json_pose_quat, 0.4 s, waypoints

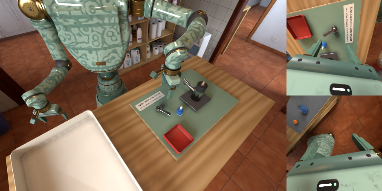R 362 -307 787, 0 0 -100, 0 -100 0, 110. L 431 325 1024, 0 0 -100, -100 -8 0, 76. Base. Camera 828 131 1505, -62 12 -78, 17 99 3
{"right": {"position": [0.362, -0.307, 0.787], "rotation": [0.000, -1.000, 0.000, 0.000], "gripper": 0.110}, "left": {"position": [0.431, 0.325, 1.024], "rotation": [0.002, 0.735, -0.678, 0.000], "gripper": 0.076}, "base": [0.000, 0.000, 0.000]}

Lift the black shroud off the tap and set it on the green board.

{"left": {"position": [0.423, 0.376, 1.047], "rotation": [0.000, 0.879, -0.477, -0.001]}}
